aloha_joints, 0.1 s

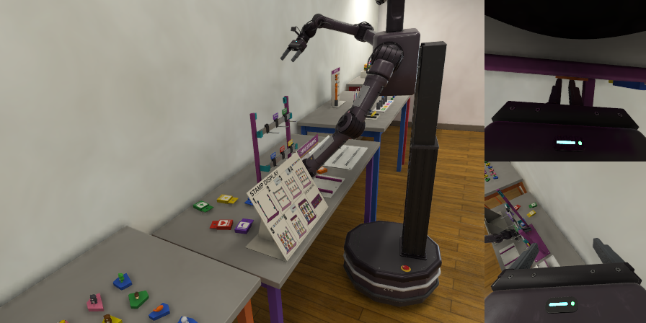R joints 116 60 -94 90 -59 23 83, 629 -224 581, 51 54 -66, 75 -66 4, 110. L joints 24 28 -57 38 18 15 -123, 636 320 20, 90 -16 -40, 17 98 0, 13. Torso joints 847. Base. Camera 39 1716 800, 41 -82 -39, -91 -40 -11
[0.420, 0.493, -0.996, 0.656, 0.310, 0.267, -2.149, 0.12, 2.022, 1.051, -1.633, 1.565, -1.035, 0.398, 1.457, 1.00, 0.847, 0.000, 0.000, 0.000]

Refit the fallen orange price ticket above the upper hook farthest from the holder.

[0.426, 0.477, -0.996, 0.626, 0.311, 0.280, -2.150, 0.12, 2.022, 1.051, -1.633, 1.565, -1.035, 0.398, 1.457, 1.00, 0.847, 0.000, 0.000, 0.000]
